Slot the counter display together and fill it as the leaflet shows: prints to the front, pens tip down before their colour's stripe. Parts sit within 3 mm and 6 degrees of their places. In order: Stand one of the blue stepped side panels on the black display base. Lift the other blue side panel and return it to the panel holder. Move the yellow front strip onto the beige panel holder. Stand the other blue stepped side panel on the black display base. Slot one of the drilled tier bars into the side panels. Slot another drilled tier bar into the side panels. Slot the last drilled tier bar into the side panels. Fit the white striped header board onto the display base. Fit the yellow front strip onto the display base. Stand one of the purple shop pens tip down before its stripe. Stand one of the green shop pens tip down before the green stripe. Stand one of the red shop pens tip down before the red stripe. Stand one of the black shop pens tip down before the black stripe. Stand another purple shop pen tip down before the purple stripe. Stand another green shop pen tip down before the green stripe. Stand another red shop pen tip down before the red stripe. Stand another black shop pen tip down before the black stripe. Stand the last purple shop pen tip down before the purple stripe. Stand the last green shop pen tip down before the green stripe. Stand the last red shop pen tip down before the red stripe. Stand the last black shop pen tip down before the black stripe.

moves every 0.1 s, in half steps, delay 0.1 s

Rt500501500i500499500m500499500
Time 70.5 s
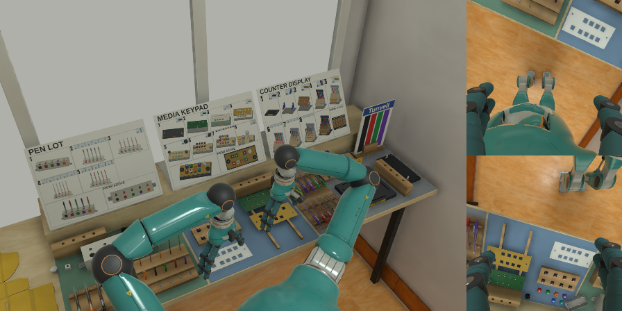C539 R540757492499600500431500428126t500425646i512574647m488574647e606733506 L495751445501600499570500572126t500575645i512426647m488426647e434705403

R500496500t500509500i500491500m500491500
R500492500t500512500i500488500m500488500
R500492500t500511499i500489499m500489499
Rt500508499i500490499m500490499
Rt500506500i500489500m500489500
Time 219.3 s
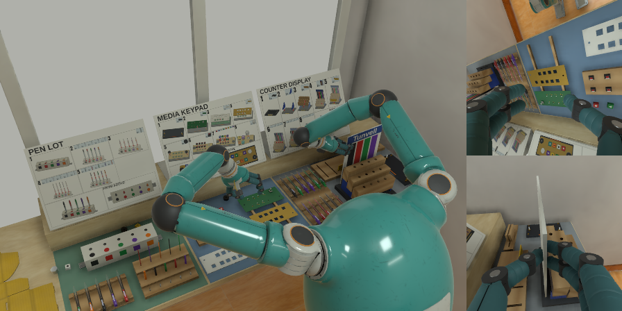C539 R613762585583545534539497408000t500493645i512507647m488508646e624692551 L516760518545586522412547494049t500534645i512467647m488468646e464697436

R497504500t500521488i500480489
R496502499
R494502497
hold
R500500500499500501500
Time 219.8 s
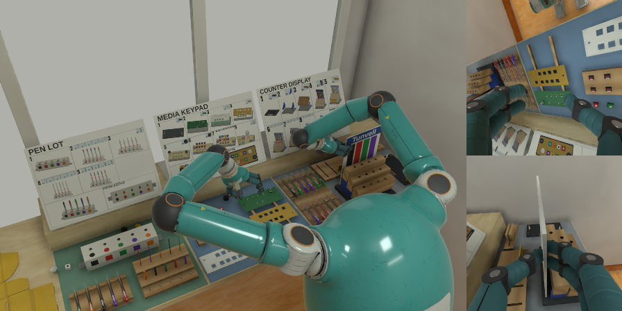C539 R612763585583544534539498408000t500493645i512507647m488508646e622693551 L516760518545586522412547494049t500534645i512467647m488468646e464697436

R506498503497500503500
R510498504497500506500
R511500506497500506500
R509500506497500503500
R507502504497500503500
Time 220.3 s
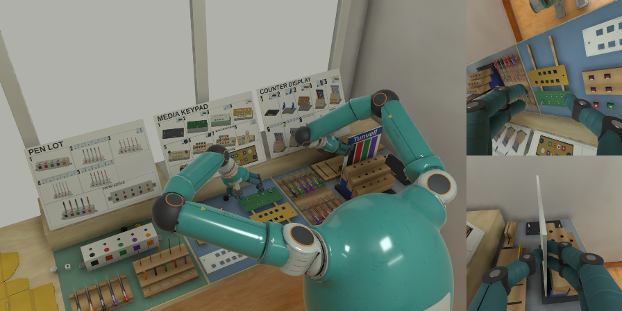C539 R614763586581548533539497408000t500493645i512507647m488508646e626692552 L516760518545586523412547494049t500534645i512467647m488468646e464697436

R503506503
R501508501
R501510501
R501510499
R500500500
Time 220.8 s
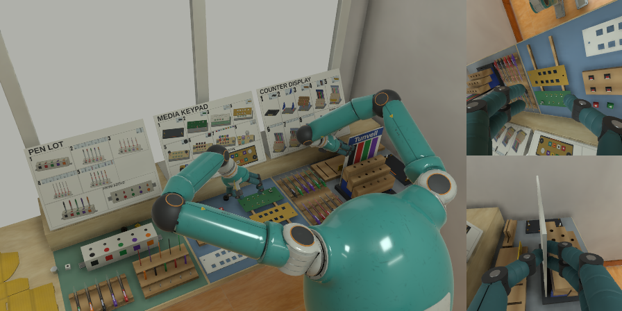C539 R615765587580550533539497408000t500493645i512507647m488508646e627692552 L516760518545586523412547494049t500534645i512467647m488468646e464697436

hold
R501500501
hold
hold
hold
Rt500516492i500485492m500487495
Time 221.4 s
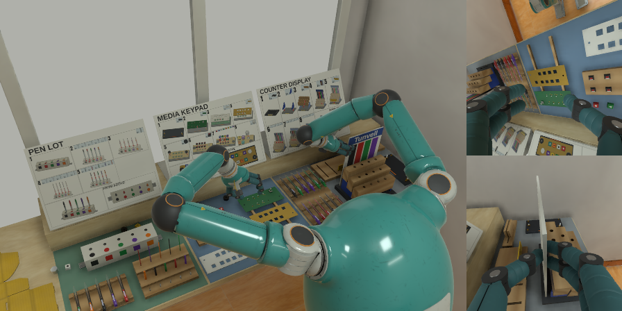C539 R615764587580550533539496408000t500492645i512508647m488508646e627692552 L516760518545586523412547494049t500534645i512467647m488468646e464697436

Rt500506498i500495498m500496499
Rt500499500i500501500m500501500
Rt500498500i500502500m500502500
Rt500497499i500503499m500503499
Rt500497499
Ri500502500m500502500
Rt500498500i500502500
Rt500499501
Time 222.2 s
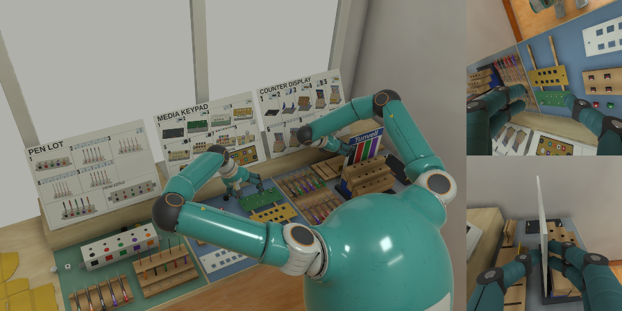C539 R615765587580550533539496408007t500487645i512512647m488512646e627692552 L516760518545586522412547494049t500534645i512467647m488468646e464697436

Rt500499501
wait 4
Rt500496500i500503500m500504500
hold
Rt500497500
hold
R494496497i500501500
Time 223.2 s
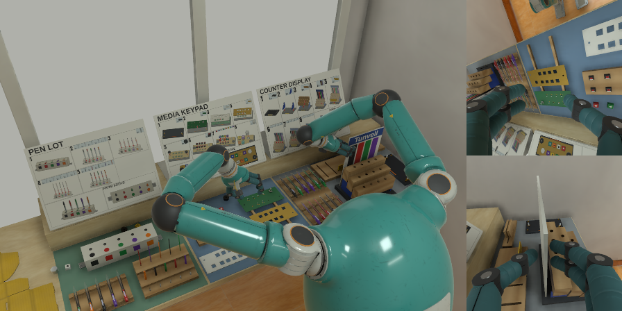C539 R615765587580550533539496408015t500483646i512515646m488516646e627692552 L516760518545586522412547494049t500534645i512467647m488468646e464697436

R484490490
R476484487
R472482486
R473482487
R474484489e472482483
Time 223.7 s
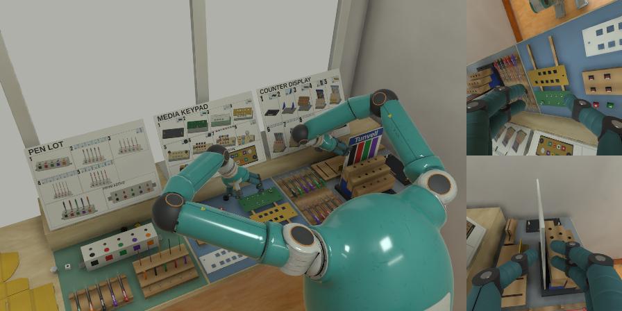C539 R609761584580550533539496408016t500483646i512516646m488516646e624691551 L516760518545586522412547494049t500534645i512467647m488468646e464697436

R480488489e476478482
Re487488490
hold
R500500503
hold
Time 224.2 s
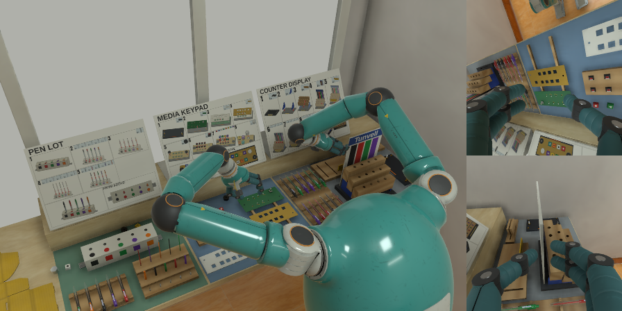C539 R606759582581550533539496408016t500483646i512516646m488516646e619688548 L516760518545586522412547494049t500534645i512467647m488468646e464697436

hold
hold
hold
Rt500487503i500513503m500513503
Rt500459503i500539504m500540504
Rt500435492i500564494m500568492
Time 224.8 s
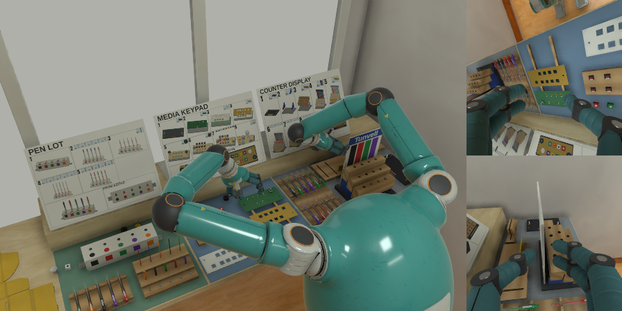C539 R606759582581550533539496408031t500475648i512523649m488523648e619688548 L516760518545586523412547494049t500534645i512467647m488468646e464697436

Rt500439483i500562485m500567482
Rt500457480i500548479m500539485
Rt500476484i500528483m500524484
Rt500488491m500512491
hold
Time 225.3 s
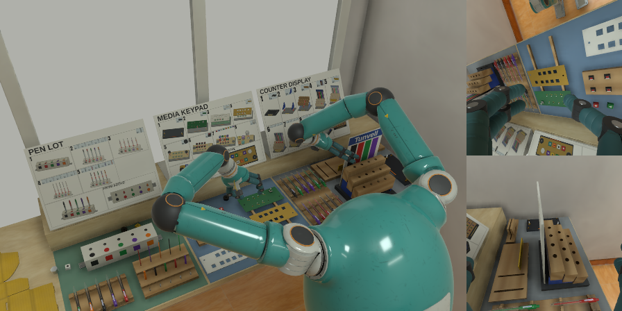C539 R606759582581550532539496408126t500405632i512597633m488594635e619688548 L516760518545586522412547494049t500534645i512467647m488468646e464697436

Rt500495495
hold
R500498503497498503500t500504503i500495503m500495503
R502482521483492506500t500512510i500487509m500487509
R504464541469486509500t500512510i500487509m500487509
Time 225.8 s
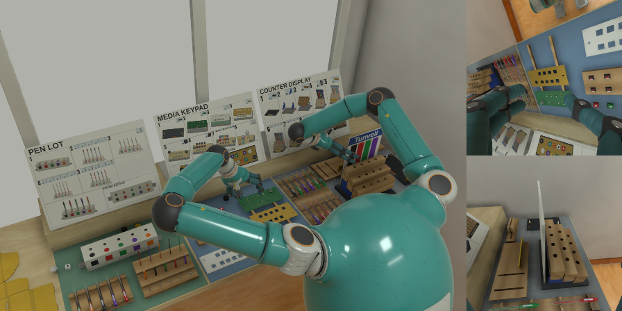C539 R606759582580551533540496408126t500399627i512601630m488600630e620687548 L516760518545586522412547494049t500534645i512467647m488468646e464697436

R507456558458478512500t500513510i500488508m500489508
R509458568451470516500t500512508i500492505m500491505
R512472571449466517500t500506504i500492505m500492505
R517492568451462519500t500504503i500494504
R522514561455460520500t500503501i500495502m500495502
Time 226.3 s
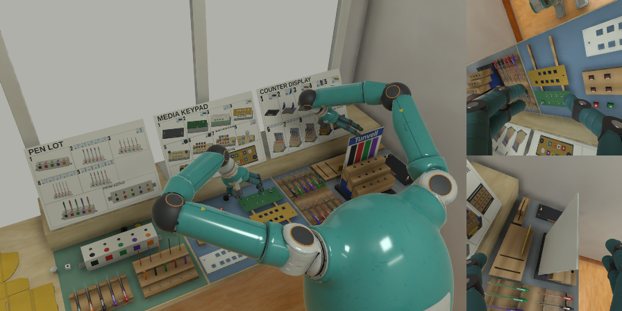C539 R608749600564574523564466431126t500417641i512583642m488582642e632684550 L516760518545586523412547494049t500534645i512467647m488468646e464697436

R524528555456458521500t500502501i500498501m500499501
R529546548458454523500
R533562544462452524500m500501500
R538576535466452526500
R541588527469452528500
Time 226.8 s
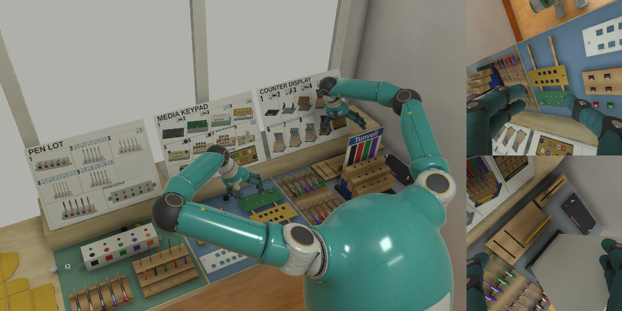C539 R615762614538592511592465480126t500419642i512580643m488580643e644693555 L516760518545586523412547494049t500534645i512467647m488468646e464697436

R547598515472452528500
R550602507476452527500
R544590501482458524500
R537574497486466523500
R530558496490474518500
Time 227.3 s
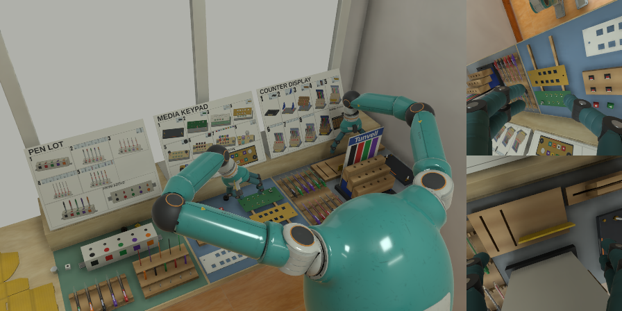C539 R626787616511599499596489526126t500419642i512580643m488580644e660708558 L516760518545586523412547494049t500534645i512467647m488468646e464697436

R524546496493480513500
R511526497
R503508500500496503500
Re499492499
hold
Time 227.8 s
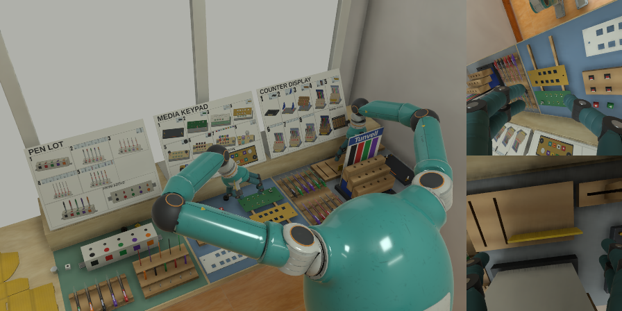C539 R630795616503600496592499538126t500419642i512580643m488580644e666714557 L516760518545586523412547494049t500534645i512467647m488468646e464697436

hold
R500516500
R500528503
R500534503
R500532503
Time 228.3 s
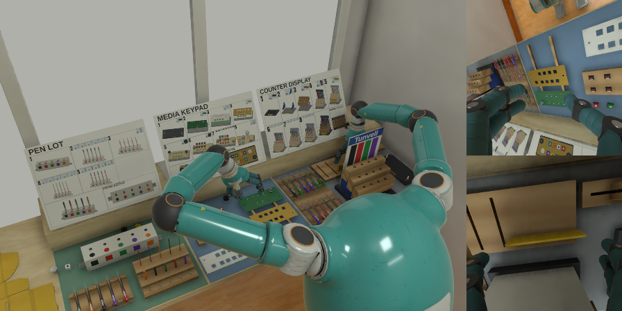C539 R630799616503600496592499538126t500419642i512580643m488580644e665715558 L516760518545586522412547494049t500534645i512467647m488468646e464697436

R500528500
R500524500
R499522501
R500522500
R500514500
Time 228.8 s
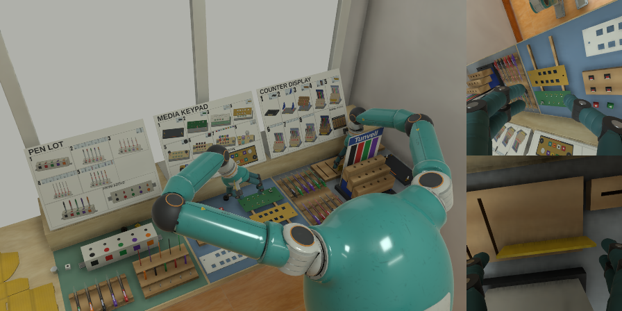C539 R630807616503600496592499538126t500419642i512580643m488580644e663719558 L516760518545586523412547494049t500534645i512467647m488468646e464697436

hold
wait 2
Rt500508503i500492503m500489503
Rt500512503i500488503m500486503
Rt500510503m500489502
Ri500497501m500493500
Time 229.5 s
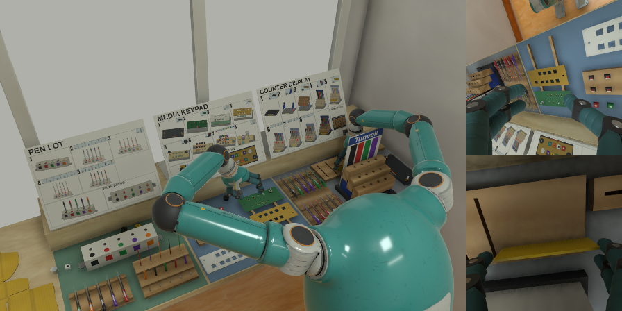C539 R630808616503600496592499538126t500426644i512574645m488571646e663720559 L516760518545586523412547494049t500534645i512467647m488468646e464697436

Rt500493499i500495502m500498501
Rt500497500i500491504m500497502
Rt500503502i500487504m500494503
Rt500507503i500487504m500493502
Rt500510503i500484502m500490500
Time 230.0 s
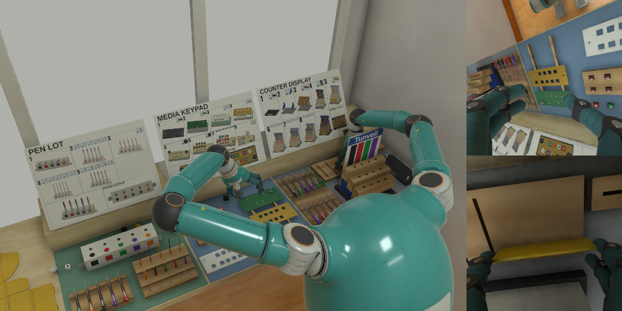C539 R631808616503600496592499538123t500426645i512571646m488562649e663720558 L517760518545587522412547494049t500534645i512467647m488468646e464697436

Rt500509503
hold
Ri500483504
Ri500483504
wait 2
R500492500
R500482500
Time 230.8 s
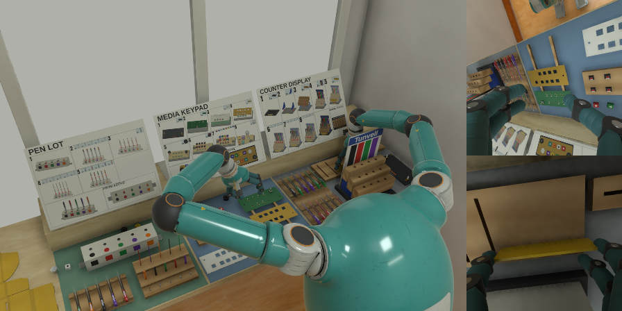C539 R630808616503600496592499538117t500428646i512571645m488553648e663720558 L516760518545586522412547494049t500534645i512467647m488468646e464697436

R500474500
R499470499
R497464500
R490462496
R460466480499500499500
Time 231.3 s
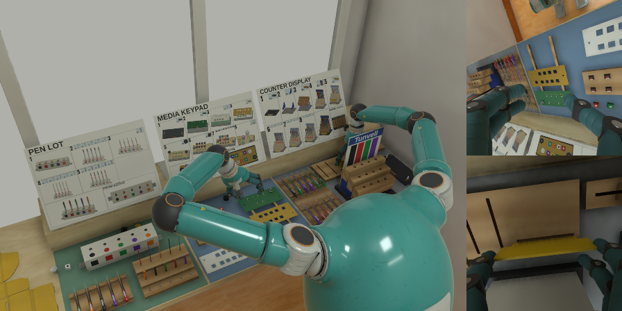C539 R630801616503600496592499538118t500427646i512571645m488553648e664716558 L516760518545586523412547494049t500534645i512467647m488468646e464697436

R428472465
R406476452
R399478448e463474503
R401478447t500507503i500482504e456476502
R404476444e458478500
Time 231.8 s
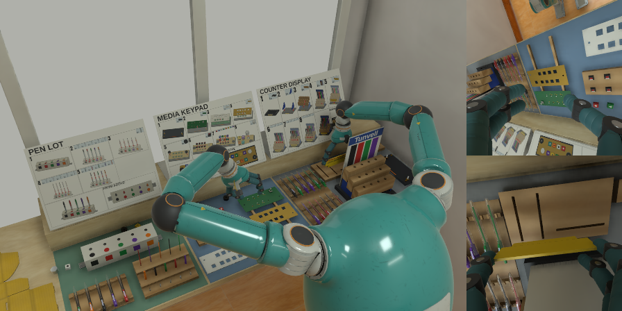C539 R610793606504600496592498539118t500427646i512570645m488553648e658710558 L516760518545586522412547494049t500534645i512467647m488468646e464697436

R415466433e470468496
R433462417499500501500t500509503i500485503
R460444407
R490440400501500501500
R521442402
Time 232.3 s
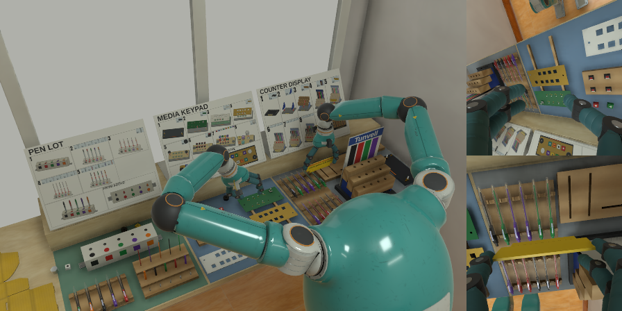C539 R590782585503600496592498539119t500425645i512569646m488553648e653700557 L516760518545586522412547494049t500534645i512467647m488468646e464697436

R549448411
R580466427499500501500
R603486444500500503500e607484457
R613510460
R614528470
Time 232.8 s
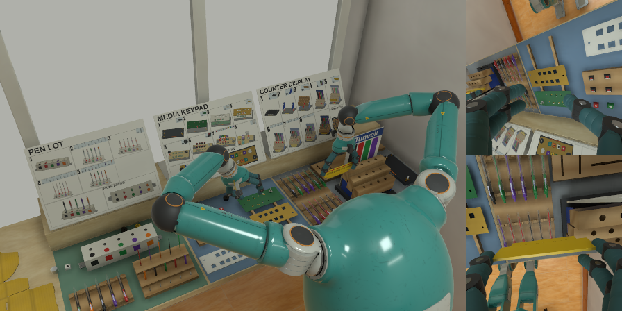C539 R607771563502600499592499539119t500425645i512569646m488553648e676691549 L516760518545586522412547494049t500534645i512467647m488468646e464697436

R613546477499500499500
R609554481500500500500
R600562481
R592566481501500499500
R576560483
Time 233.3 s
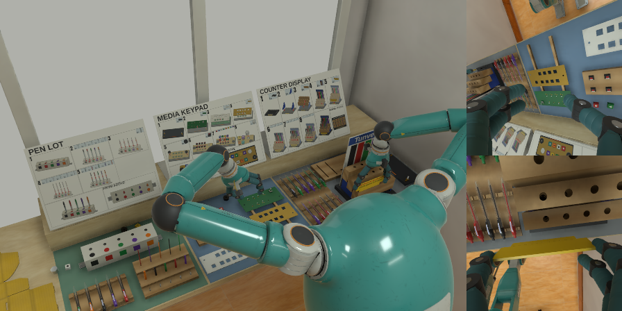C539 R637784557501600499592500539119t500425645i512569646m488553648e701697534 L516760518545586523412547494049t500534645i512467647m488468646e464697436

R559552486
R548542488501500501500
R537532491
R520518494t500508503i500484504
hold
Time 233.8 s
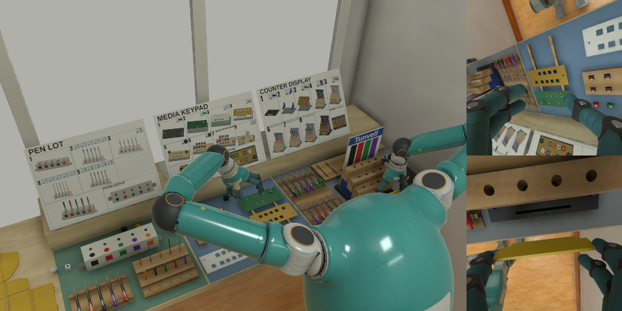C539 R653797553501600500592499539119t500425645i512569646m488553648e710701525 L516760518545586523412547494049t500534645i512467647m488468646e464697436

hold
hold
R490502518501500496500
R482506538503500492500
R476510547503500492500
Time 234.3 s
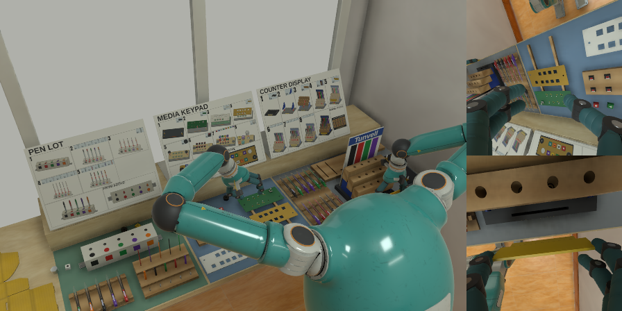C539 R653798554502600501592498539119t500425645i512569646m488553648e709701526 L517760518545586523412547494049t500534645i512467647m488468646e464697436

R478510543503500492500e456498544
R485512533501500493500
R489514523
R494510511501500499500
hold
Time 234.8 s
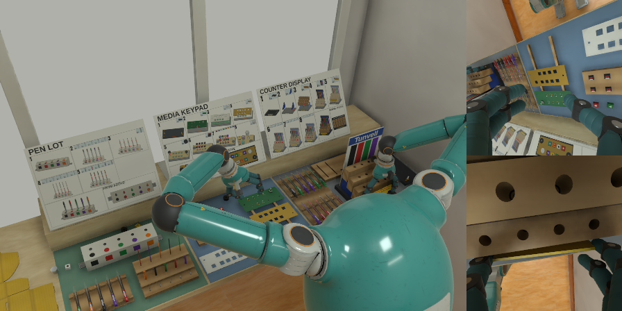C539 R648802565509600502592491538119t500425645i512569646m488553648e699701537 L516760518545586523412547494049t500534645i512467647m488468646e464697436

hold
hold
R500502500
R500506500
R500508500
R500508500
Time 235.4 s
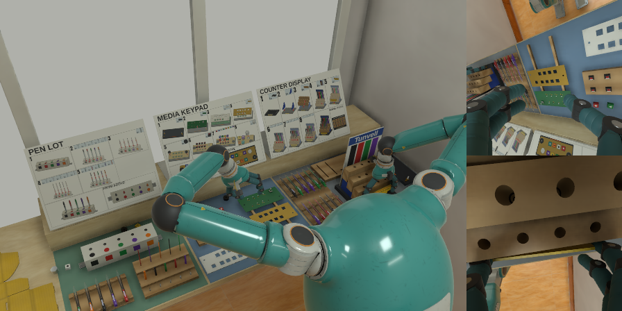C539 R647802565509600502592491538119t500425645i512569646m488553648e699702538 L516760518545586523412547494049t500534645i512467647m488468646e464697436

R500508500
R499506499
R497504497
R494504497
hold
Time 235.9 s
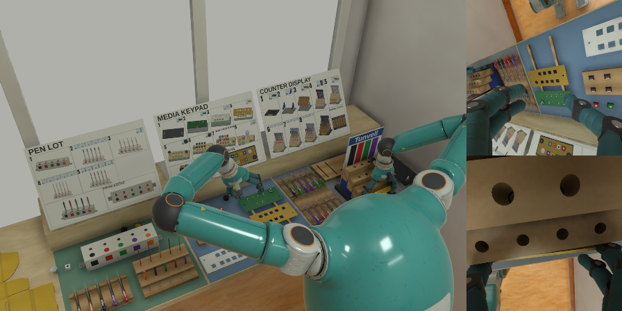C539 R647803565508600502592491538119t500425645i512569646m488553648e698702538 L516760518545586522412547494049t500534645i512467647m488468646e464697436

R499504499499498501500
R501506499497498506500
R503508500497500506500
R501506501496500504500
R501506501496500504500
